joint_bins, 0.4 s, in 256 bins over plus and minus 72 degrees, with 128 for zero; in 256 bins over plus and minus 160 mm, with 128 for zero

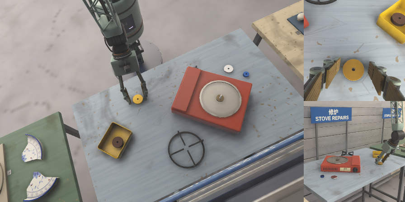R joints 11 47 145 0 -44 0, 653 -126 32, 52 -11 -84, -20 -98 0, 76. Torso joints 149. Camera 1117 -103 943, -41 4 -91, 40 91 -14

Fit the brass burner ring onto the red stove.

128 128 128 128 128 128 58 128
